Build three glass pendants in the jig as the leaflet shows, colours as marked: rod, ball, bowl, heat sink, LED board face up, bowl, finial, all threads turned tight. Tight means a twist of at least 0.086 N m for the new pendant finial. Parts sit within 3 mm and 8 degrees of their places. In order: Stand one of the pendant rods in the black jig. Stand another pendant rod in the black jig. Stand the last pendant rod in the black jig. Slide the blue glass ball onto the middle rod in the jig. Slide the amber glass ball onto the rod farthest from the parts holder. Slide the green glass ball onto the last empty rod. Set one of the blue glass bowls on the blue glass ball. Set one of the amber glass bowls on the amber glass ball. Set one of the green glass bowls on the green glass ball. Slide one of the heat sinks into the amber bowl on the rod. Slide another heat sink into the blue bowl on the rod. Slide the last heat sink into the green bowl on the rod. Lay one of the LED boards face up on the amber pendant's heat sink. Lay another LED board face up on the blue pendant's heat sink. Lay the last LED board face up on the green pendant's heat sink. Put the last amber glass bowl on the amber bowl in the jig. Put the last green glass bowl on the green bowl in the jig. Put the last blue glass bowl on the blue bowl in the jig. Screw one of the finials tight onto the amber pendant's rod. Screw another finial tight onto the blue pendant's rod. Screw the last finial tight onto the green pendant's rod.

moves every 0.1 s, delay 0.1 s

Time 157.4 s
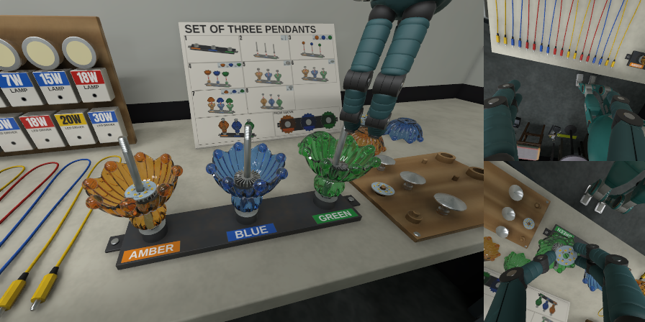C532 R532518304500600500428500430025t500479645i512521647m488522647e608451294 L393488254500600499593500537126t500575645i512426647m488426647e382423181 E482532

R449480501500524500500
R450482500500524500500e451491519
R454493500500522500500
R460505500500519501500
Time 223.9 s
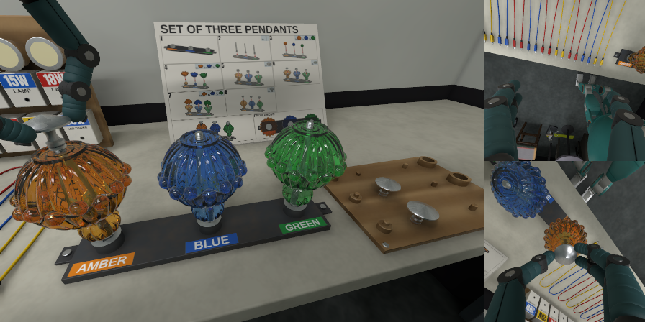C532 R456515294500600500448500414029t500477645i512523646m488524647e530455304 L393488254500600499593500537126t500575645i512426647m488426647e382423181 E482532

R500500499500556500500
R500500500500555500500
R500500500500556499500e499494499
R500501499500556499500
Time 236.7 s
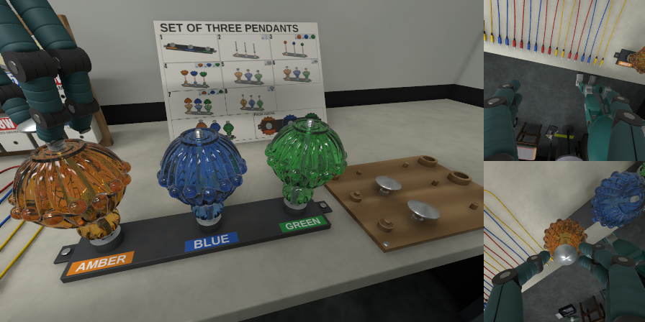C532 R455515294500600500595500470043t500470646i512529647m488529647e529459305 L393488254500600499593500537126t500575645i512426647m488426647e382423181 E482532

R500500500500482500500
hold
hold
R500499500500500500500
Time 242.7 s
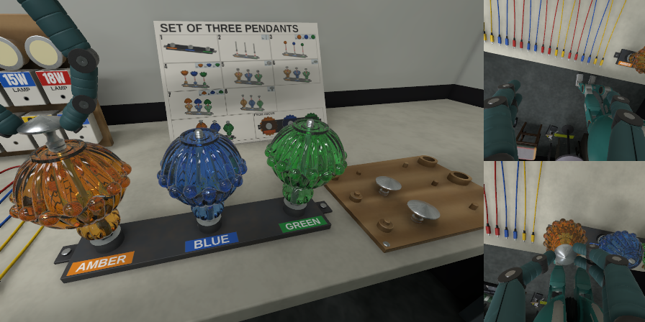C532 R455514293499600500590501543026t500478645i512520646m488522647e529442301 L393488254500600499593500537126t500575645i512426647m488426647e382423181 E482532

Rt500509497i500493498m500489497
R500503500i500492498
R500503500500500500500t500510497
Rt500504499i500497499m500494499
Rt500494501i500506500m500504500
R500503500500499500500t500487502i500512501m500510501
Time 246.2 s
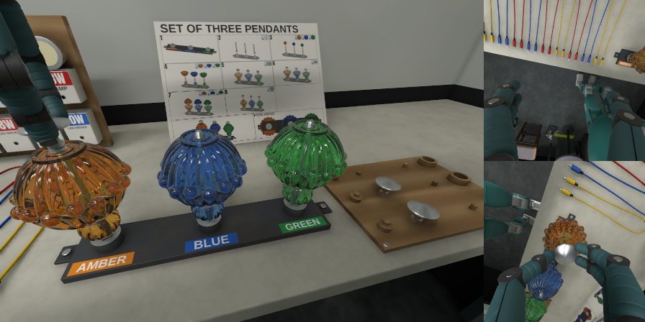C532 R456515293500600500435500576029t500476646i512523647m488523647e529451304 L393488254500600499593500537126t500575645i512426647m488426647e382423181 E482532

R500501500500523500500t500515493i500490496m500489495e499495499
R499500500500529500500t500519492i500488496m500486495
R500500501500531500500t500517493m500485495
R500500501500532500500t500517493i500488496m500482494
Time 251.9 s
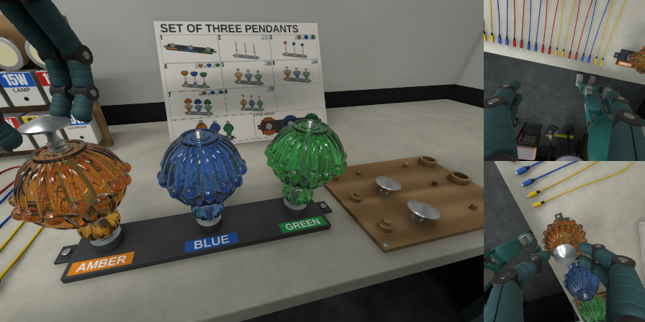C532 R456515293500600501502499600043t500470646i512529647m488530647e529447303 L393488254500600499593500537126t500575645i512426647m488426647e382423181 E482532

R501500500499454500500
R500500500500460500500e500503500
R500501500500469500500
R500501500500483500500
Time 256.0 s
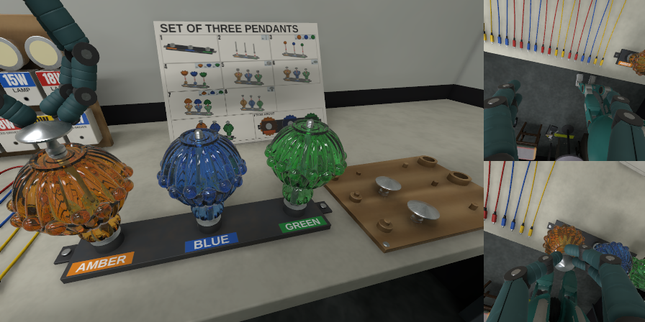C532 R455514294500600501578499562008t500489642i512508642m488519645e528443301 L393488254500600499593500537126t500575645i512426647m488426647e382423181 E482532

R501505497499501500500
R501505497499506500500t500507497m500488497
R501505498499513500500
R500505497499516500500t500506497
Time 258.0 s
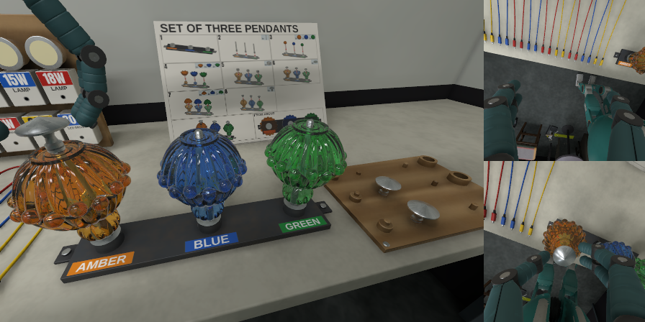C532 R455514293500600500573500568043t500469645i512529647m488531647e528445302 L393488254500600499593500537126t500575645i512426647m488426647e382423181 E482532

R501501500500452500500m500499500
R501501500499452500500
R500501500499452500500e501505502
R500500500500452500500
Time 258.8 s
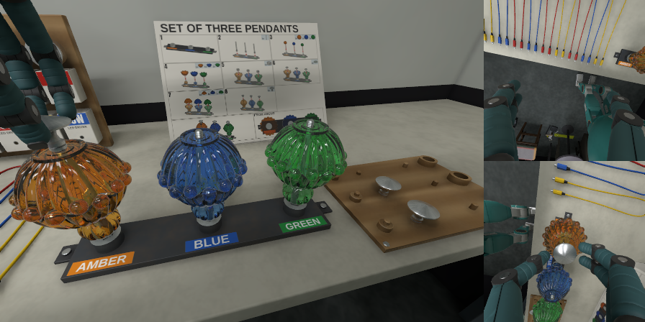C532 R456515293500600500447500585043t500469645i512529647m488530647e530450304 L393488254500600499593500537126t500575645i512426647m488426647e382423181 E482532

R500500499
hold
hold
Rt500504500i500495500m500496500
R499500500t500512500i500487500m500488500
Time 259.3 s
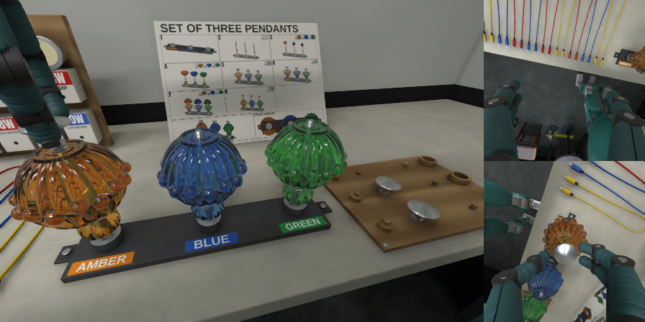C532 R456515293500600500435500576043t500469645i512529647m488530647e530451304 L393488254500600499593500537126t500575645i512426647m488426647e382423181 E482532

R499500500499501500500t500512500m500488500
R500500500499503500500t500507500i500494500m500489500
R500500500500513500500t500504498i500496498m500498499e500495499
R500501500500523500500t500512495i500491496m500493497
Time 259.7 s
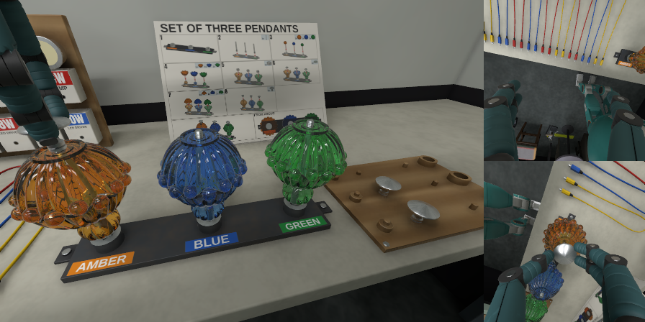C532 R456515293500600500437500577029t500476647i512522648m488522648e530451304 L393488254500600499593500537126t500575645i512426647m488426647e382423181 E482532

R500501500500528500500t500519492i500486494m500488495
R500501500500531500500t500521492i500484495m500485495
R500500500501532500500t500519493m500483494
R500500501500532499500
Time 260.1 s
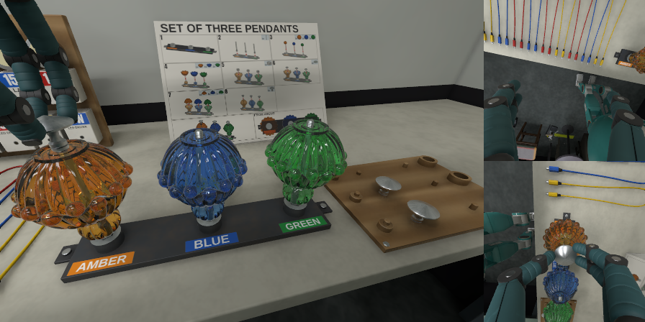C532 R456515293500600500471500596026t500478645i512520646m488524647e529449303 L393488254500600499593500537126t500575645i512426647m488426647e382423181 E482532

R500501501500533500500e498494498
R500501501501533500500i500487495
R501502501501526499500t500514495i500491496
R501504500500517499500t500508497i500495498m500490497
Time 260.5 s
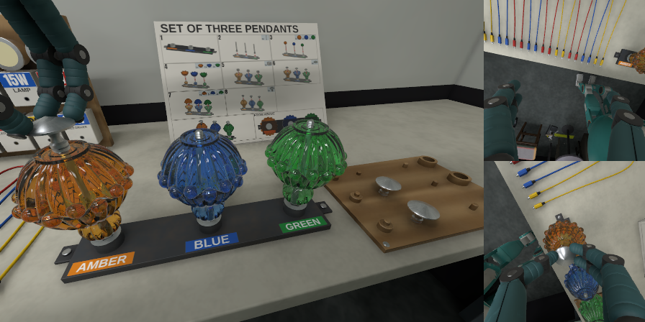C532 R455514293500600500518500598016t500484643i512514645m488520646e529447303 L393488254500600499593500537126t500575645i512426647m488426647e382423181 E482532

R501504499500509500500t500509497i500495498m500490498
R501504499
R501504499500501500500t500511497i500494498m500489498
Rt500512496m500488497
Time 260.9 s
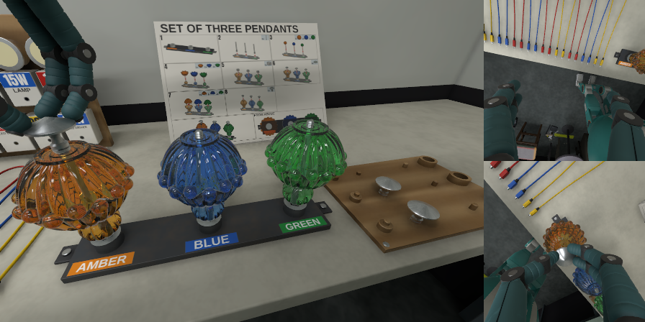C532 R455514293500600500533500594015t500484643i512512645m488520645e529446302 L393488254500600499593500537126t500575645i512426647m488426647e382423181 E482532

Ri500494497
Rt500505498i500499499m500493499
Rt500494501i500509501m500502501
Rt500486502i500516501m500508501
Rt500484502i500517501m500510501
Rt500485502i500511501m500511502
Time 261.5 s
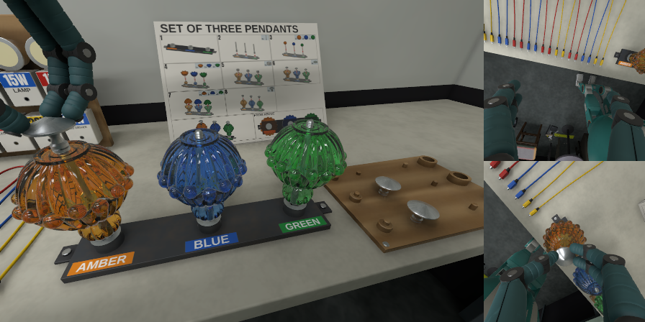C532 R455514293500600500534500594022t500480644i512519646m488521645e529446302 L393488254500600499593500537126t500575645i512426647m488426647e382423181 E482532

hold
Rt500499500i500501500m500502500
Rt500502500m500499500
hold
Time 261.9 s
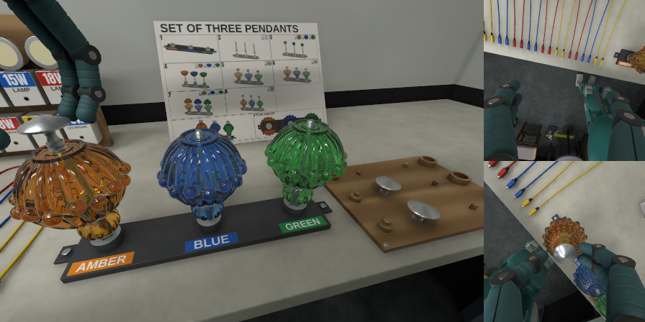C532 R456515293500600500534500594046t500467646i512530647m488531647e529446302 L393488254500600499593500537126t500575645i512426647m488426647e382423181 E482532

Rt500502500
hold
hold
R503491501500498500500t500499500i500502500m500501500
R509483503500494500500
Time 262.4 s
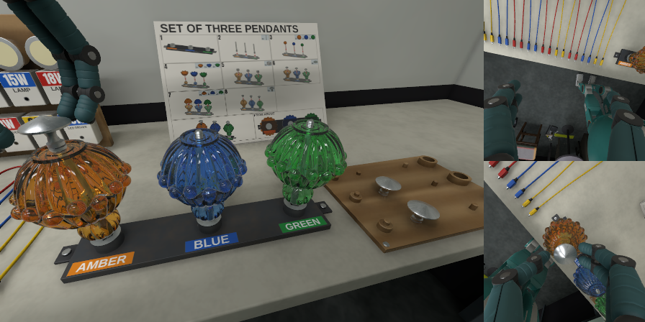C532 R456515293500600500533500594043t500469646i512529646m488530647e529447302 L393488254500600499593500537126t500575645i512426647m488426647e382423181 E482532

R525486506500484500500
R542496509499473500500m500501500
R552502512499466500500e551501513
R554505513499464500500e554502510
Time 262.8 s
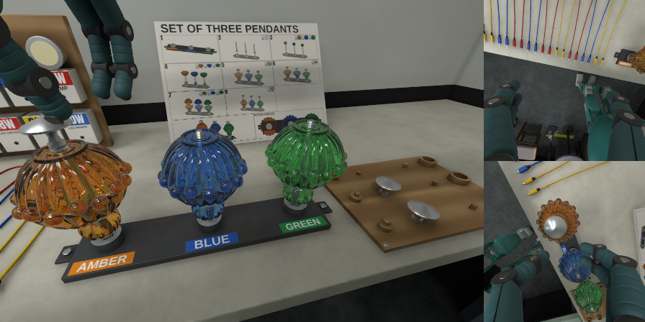C532 R469510296500600500504500600045t500468646i512531646m488530647e540445306 L393488254500600499593500537126t500575645i512426647m488426647e382423181 E482532

R554505513500464500500
R555506513500464500500
R555505513500463500500
R555506513499463499500
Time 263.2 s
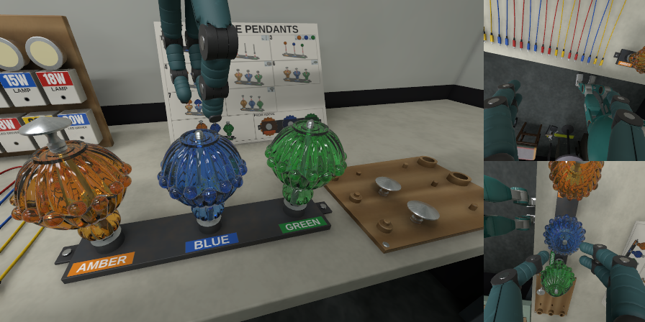C532 R492512302499600500453499588045t500468646i512531646m488531647e564447309 L393488254500600499593500537126t500575645i512426647m488426647e382423181 E482532

R555505512499463499500
R554505512500464500500e553501485
R554505513500463500500e553500480
R555505513500463500500e551501476
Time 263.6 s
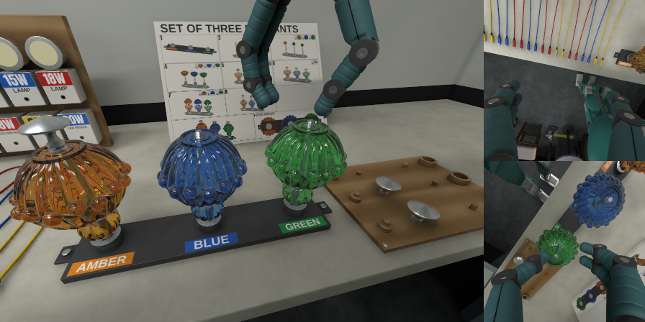C532 R516514307499600500414499551045t500468646i512531646m488531647e588448304 L393488254500600499593500537126t500575645i512426647m488426647e382423181 E482532

R555505513500463500500e547500473
R555507513499463500500
R554508513500463500500
R552513513500464500500
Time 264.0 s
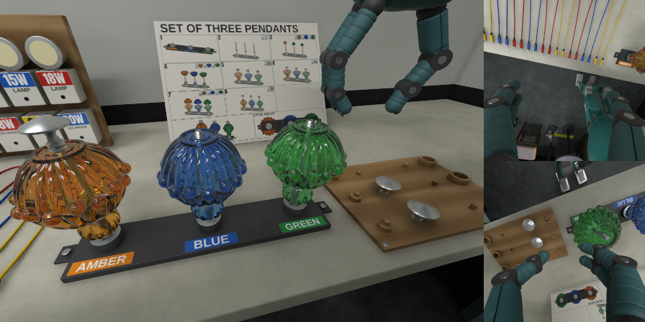C532 R540517312499600499400499499045t500468646i512531646m488531647e609449293 L393488254500600499593500537126t500575645i512426647m488426647e382423181 E482532

R544523510500469499500
R535532508500476500500
R523538505500484500500
R513540503501491500500
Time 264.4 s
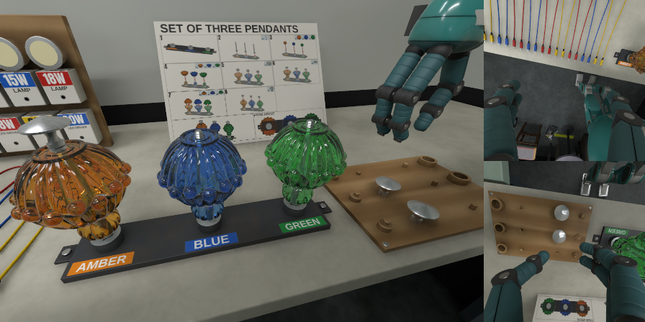C532 R558528317499600499409499459045t500468646i512531646m488531647e620451282 L393488254500600499593500537126t500575645i512426647m488426647e382423181 E482532

R506535501501495500500
R502525500
R500513500
R499504500
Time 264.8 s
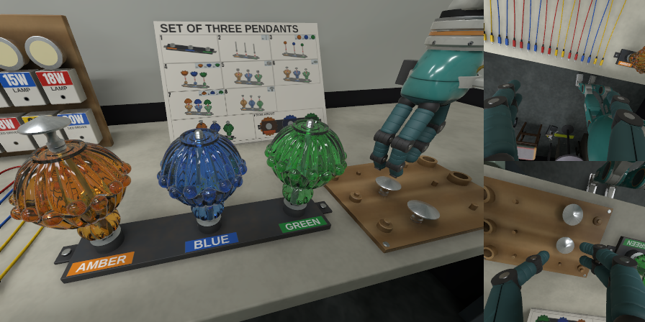C532 R560541317500600500412500453045t500468646i512531646m488531647e621455283 L393488254500600499593500537126t500575645i512426647m488426647e382423181 E482532

hold
R500500500
R500502500e497497502
R500509500
R499517500
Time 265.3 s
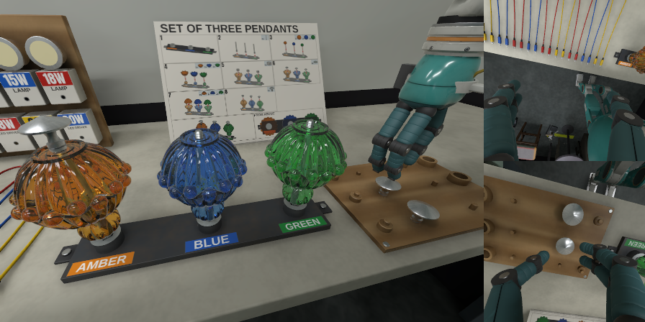C532 R560542317500600500412500453045t500468646i512531646m488531647e621456283 L393488254500600499593500537126t500575645i512426647m488426647e382423181 E482532

R500521500
R500519500
R500511500
hold
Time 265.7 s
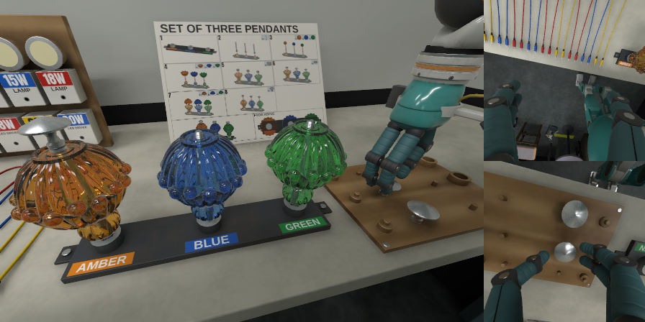C532 R560550317500600500412500453045t500468646i512531646m488531647e619459285 L393488254500600499593500537126t500575645i512426647m488426647e382423181 E482532

R500500500
hold
Rt500504500i500496500m500496500
Rt500512500i500489500m500488500
Rt500512500i500489500m500488500
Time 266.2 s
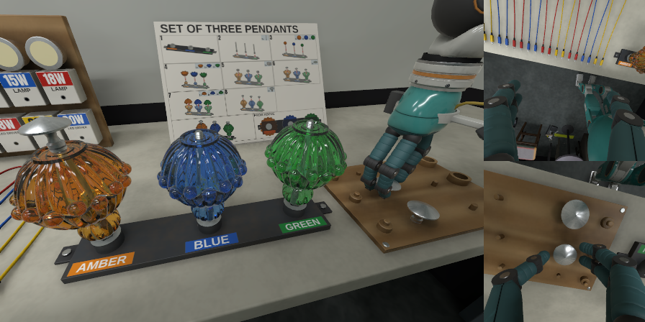C532 R560551317500600500412500453042t500470646i512529646m488529647e619459285 L393488254500600499593500537126t500575645i512426647m488426647e382423181 E482532

Rt500505500m500493500
Rt500503499i500500499m500498499
Rt500507497i500498499m500496498
Rt500510496i500496498m500494497
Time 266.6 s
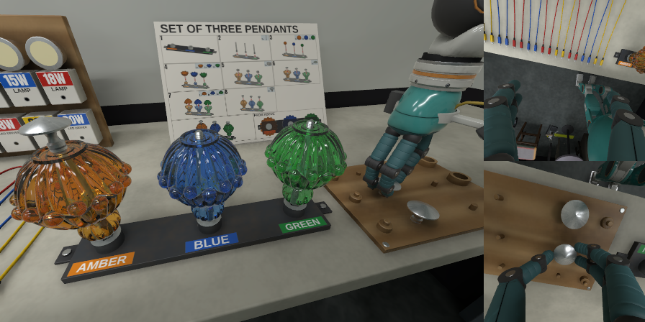C532 R560551317500600500412500453031t500476646i512523646m488523647e619459285 L393488254500600499593500537126t500575645i512426647m488426647e382423181 E482532

Ri500494498
Rt500510497i500492498m500490497
hold
Rm500491498
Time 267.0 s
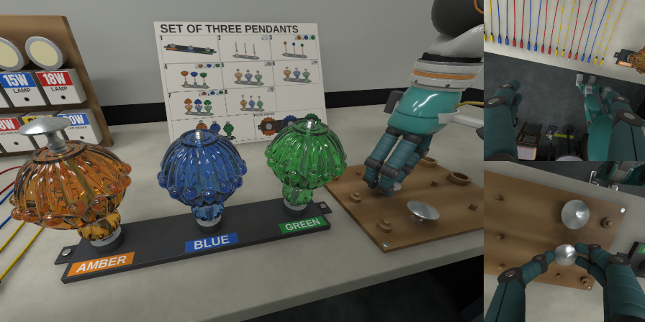C532 R560551317500600500412500453029t500477645i512523646m488524646e619459285 L393488254500600499593500537126t500575645i512426647m488426647e382423181 E482532

hold
R500498500
R500490500
R500479500
R498464500500498500500
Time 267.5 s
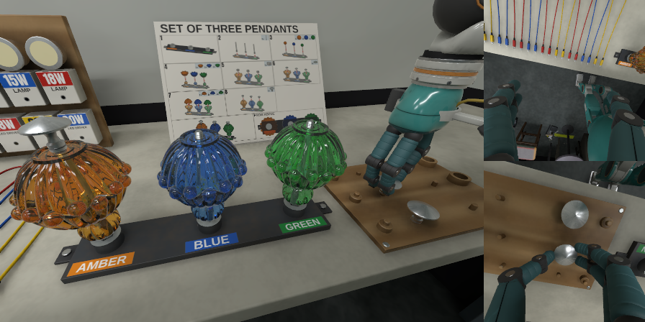C532 R560549317500600500412500453029t500477645i512523646m488523646e619459285 L393488254500600499593500537126t500575645i512426647m488426647e382423181 E482532

R494454499500495500500
R486451497499488500500
R477454495499480499500
R469463494500472500500
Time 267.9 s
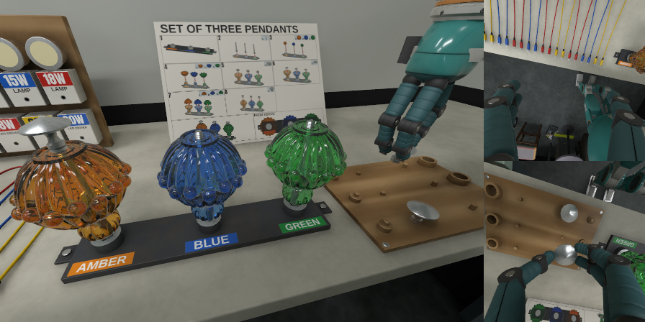C532 R557531316500600500416500446029t500477645i512523646m488523646e620452282 L393488254500600499593500537126t500575645i512426647m488426647e382423181 E482532

R463472493500467500500
R461480492500465500500e476496522
R461485491500465500500
R461488491499465500500
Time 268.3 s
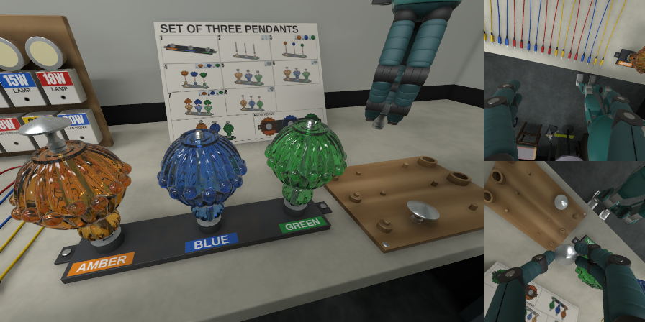C532 R542518313500600500449500414029t500477645i512523646m488523646e612450290 L393488254500600499593500537126t500575645i512426647m488426647e382423181 E482532

R461488492499466500500
R462488492500465501500
R462488492500465501500
R462489491500466501500e464497516
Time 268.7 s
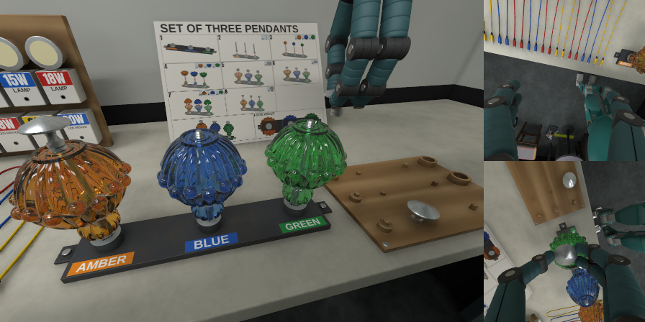C532 R525512310500600500500500400029t500477645i512523646m488523646e599450299 L393488254500600499593500537126t500575645i512426647m488426647e382423181 E482532

R460488491500465501500e462496515
R461488491500465500500e462497513
R462488492500465500500e461499511
R462488492500465501500e462498508
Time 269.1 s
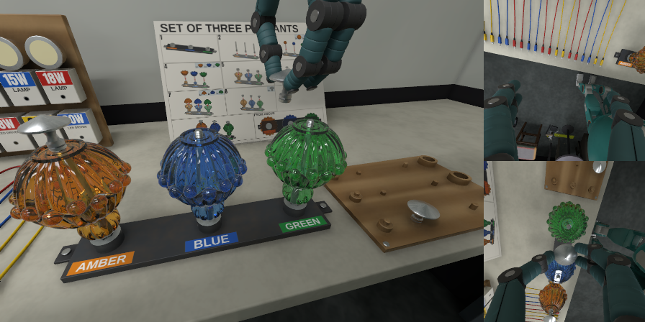C532 R509507306500600500550499413029t500477645i512523646m488523646e583449306 L393488254500600499593500537126t500575645i512426647m488426647e382423181 E482532

R462491491500466501500
R464501492500468501500
R470513493500472501500
R481520496500483500500
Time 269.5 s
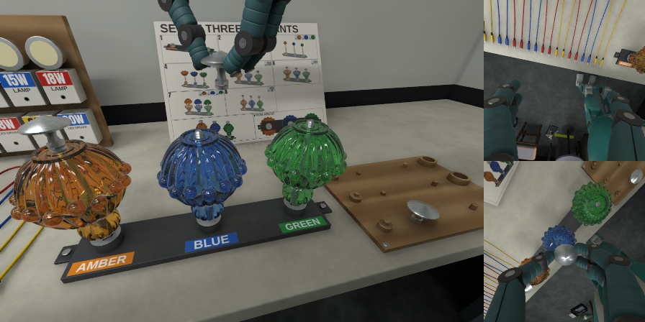C532 R492504302500600500586500448029t500477645i512523646m488523646e567450309 L393488254500600499593500537126t500575645i512426647m488426647e382423181 E482532

R493519498500493500500
R499512500
hold
hold
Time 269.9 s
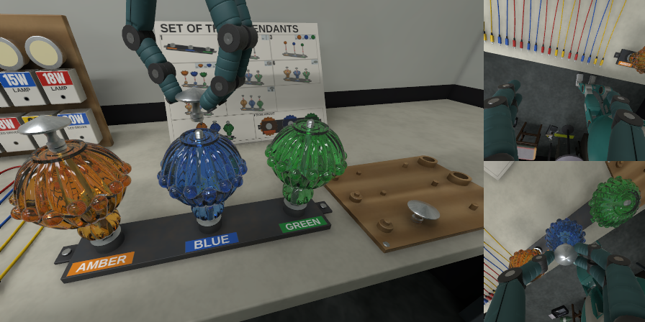C532 R487511301500600499593500463029t500477645i512523646m488523646e561454310 L393488254500600499593500537126t500575645i512426647m488426647e382423181 E482532

hold
R500503499
R501505498
R501505499
R500504500
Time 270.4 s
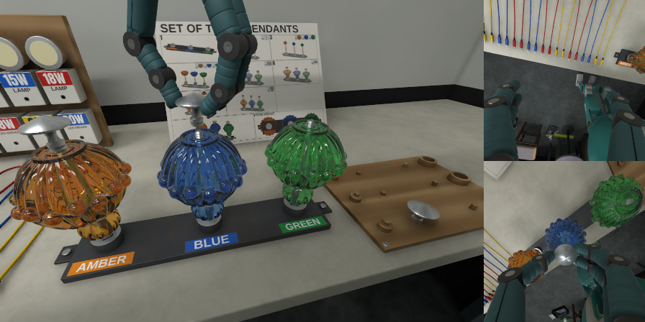C532 R487513301500600500593500463029t500477645i512523646m488523646e561455310 L393488254500600499593500537126t500575645i512426647m488426647e382423181 E482532

R500505500
R500505500
R500503500
hold
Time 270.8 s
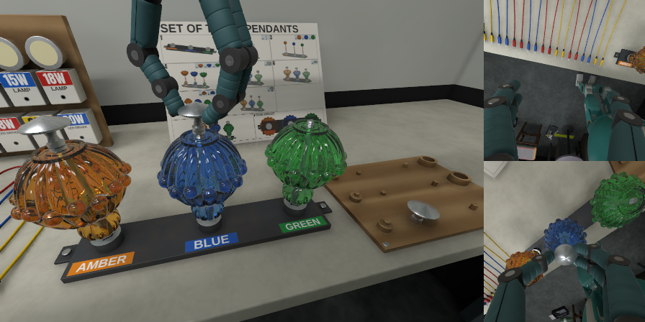C532 R487515301500600500593500463029t500477645i512523646m488523646e561456311 L393488254500600499593500537126t500575645i512426647m488426647e382423181 E482532

hold
R500501500500505500500
R500501500500511500500
R500501500500520500500e500496499
